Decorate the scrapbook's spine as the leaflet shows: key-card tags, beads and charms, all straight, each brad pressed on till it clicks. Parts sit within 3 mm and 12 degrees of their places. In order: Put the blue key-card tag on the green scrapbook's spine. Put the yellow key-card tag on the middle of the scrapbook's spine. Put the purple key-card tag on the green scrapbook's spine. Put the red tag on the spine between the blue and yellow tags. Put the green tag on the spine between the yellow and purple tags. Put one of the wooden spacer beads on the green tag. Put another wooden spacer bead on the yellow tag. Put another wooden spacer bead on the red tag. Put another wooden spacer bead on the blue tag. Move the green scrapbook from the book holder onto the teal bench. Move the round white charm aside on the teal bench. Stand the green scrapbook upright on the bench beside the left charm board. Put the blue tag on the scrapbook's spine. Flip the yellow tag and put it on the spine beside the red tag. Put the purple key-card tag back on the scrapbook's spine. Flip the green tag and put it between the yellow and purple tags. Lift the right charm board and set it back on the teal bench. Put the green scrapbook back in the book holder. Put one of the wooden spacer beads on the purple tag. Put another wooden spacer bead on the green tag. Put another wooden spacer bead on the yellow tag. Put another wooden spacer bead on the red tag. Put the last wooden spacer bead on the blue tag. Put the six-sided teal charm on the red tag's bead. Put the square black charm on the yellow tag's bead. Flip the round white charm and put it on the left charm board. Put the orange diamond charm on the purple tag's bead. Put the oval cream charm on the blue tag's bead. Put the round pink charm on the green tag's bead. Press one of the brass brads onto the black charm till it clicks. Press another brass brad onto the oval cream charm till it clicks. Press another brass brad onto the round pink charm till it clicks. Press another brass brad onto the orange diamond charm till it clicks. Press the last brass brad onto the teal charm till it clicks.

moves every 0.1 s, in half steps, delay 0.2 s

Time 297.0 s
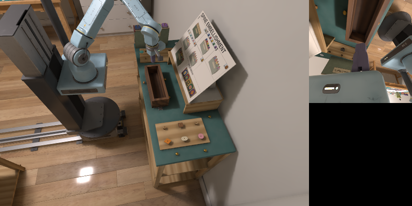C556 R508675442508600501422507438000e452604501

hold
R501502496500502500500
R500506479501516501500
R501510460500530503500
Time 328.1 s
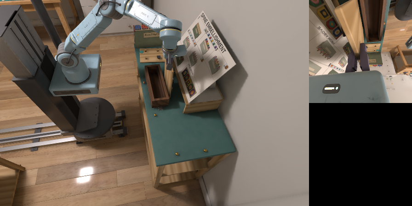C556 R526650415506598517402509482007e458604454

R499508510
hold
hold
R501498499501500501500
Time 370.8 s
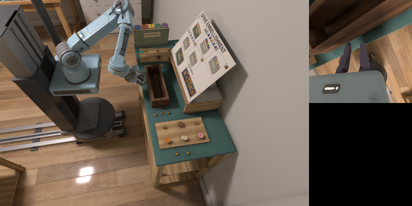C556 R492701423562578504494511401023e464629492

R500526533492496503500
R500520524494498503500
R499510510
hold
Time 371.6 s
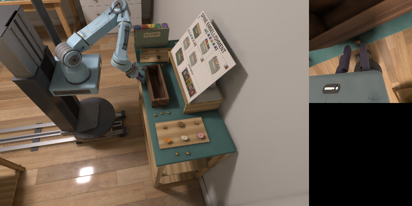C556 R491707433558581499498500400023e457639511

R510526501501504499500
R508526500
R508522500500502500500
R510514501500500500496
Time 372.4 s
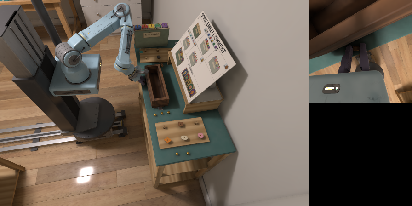C556 R494715433559581497495500400019e460644511

R500500500500500500492
hold
hold
R499500501500500500496
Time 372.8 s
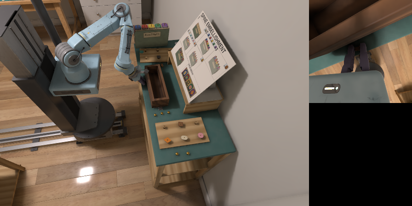C556 R494715433559581497495500400014e459644511

R499500501500500500496
R500500500500500500505
hold
R500492500
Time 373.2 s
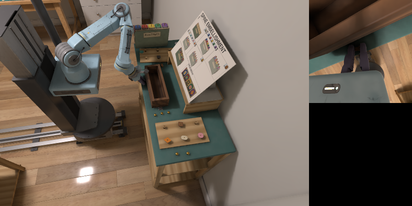C556 R494715434559581497495500400014e459644511

R500484500e495494506
R500484500
R500488500
R500492500
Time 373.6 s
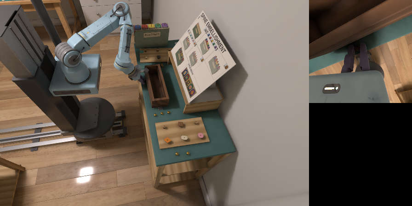C556 R494712434559581497495500400014e459644511

hold
hold
R498498514499498504500
R493496531498494511500
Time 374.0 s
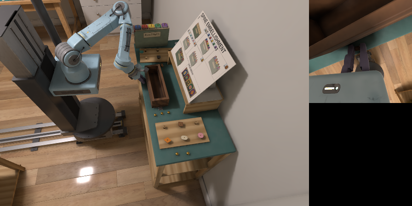C556 R494711434559581497495500400014e458643512

R489494547497492519500
R488492557495490523500e450502549
R490492564493488526500e446506551
R490494564493486529500e448502545
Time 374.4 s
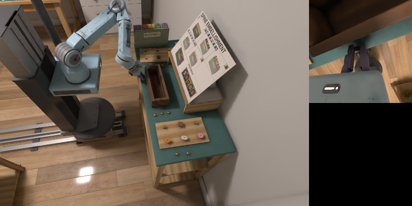C556 R493710441551586498500498400014e453642517

R493498556494484530500e462500530
R496500545494484533500e475500518
R499500540494486533500e485502511
R500500538493486531500e489506509
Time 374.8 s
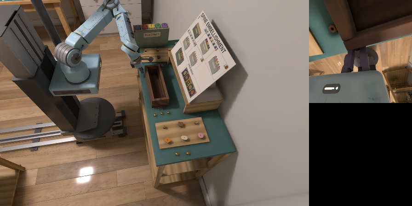C556 R491709454531595498513494401014e442642527

R500502535493484531500e493506507
R500502535494484533500e499508504
R500502533494486533500e501504501
R500502533493486531500e503504500
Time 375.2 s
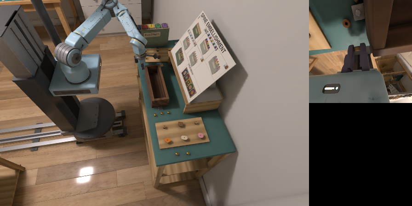C556 R491709462507600495525494404014e439643529

R504506528493484531500e507508498
R505512524494484530500e517516494
R507516520494488527500
R505518515495490523500
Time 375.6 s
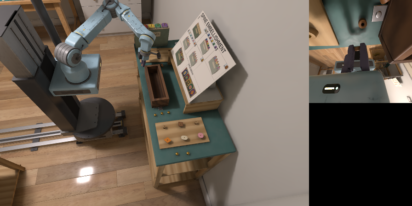C556 R491710469484598490538496408014e440645529

R505520510498492514500
R503518503
R500510500
R500502500500500500512
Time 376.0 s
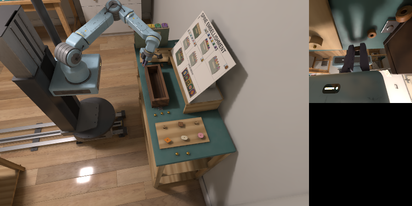C556 R492714472472595485544500410014e443649528

R500500500
R501500499
R501500496
R501498496
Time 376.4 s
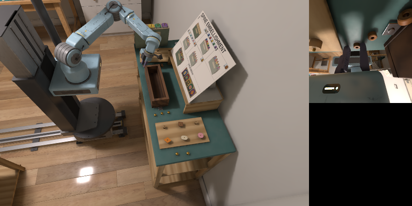C556 R492715472471595485545500410026e444649528

R501486499
R500474500
R500472500
R500476500
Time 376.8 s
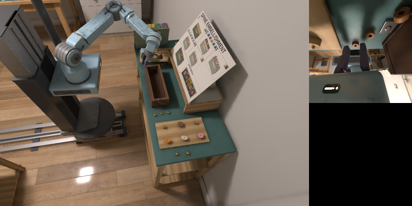C556 R493713471472595485545500410026e444649527

R500486500
hold
R500500500
hold
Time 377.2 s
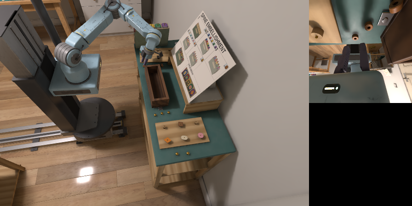C556 R493709471472595485545500410026e443645527

R500496500500500500540
R501484501501502499540
R501468501503506494540
R501446501504508490536e484464496
R500430503504510487500e477454495
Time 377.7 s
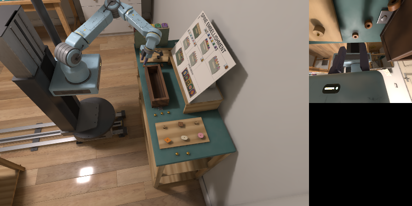C556 R493706471472595486544500410042e443644527

R502420510505512486500e471444493
R507418520506514484500
R510426539505512486500
R513432557504510487500
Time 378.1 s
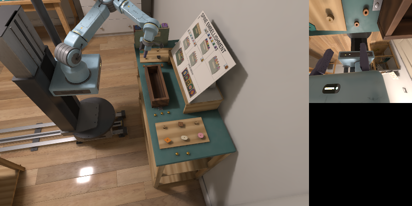C556 R493691473481598492536499407072e438634525

R513444572502510489500
R516452580504510490500e461476507
R517458586504508490500e466482507
R517460586504506490500e469482504
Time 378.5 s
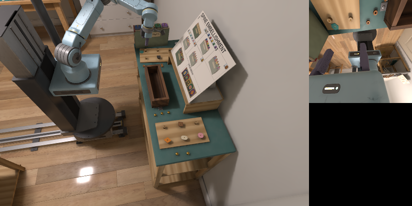C556 R496677486490599496528498404072e429623525

R515468584502506491500e475488504
R517476586504506493500e482494505
R516492583503504494500e490504508
R516506577501504496500e498514511
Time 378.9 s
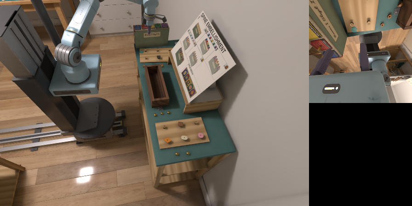C556 R500669505497600498522499403072e423619526

R516516571
R513518560503500497500
R511516545
R506512529
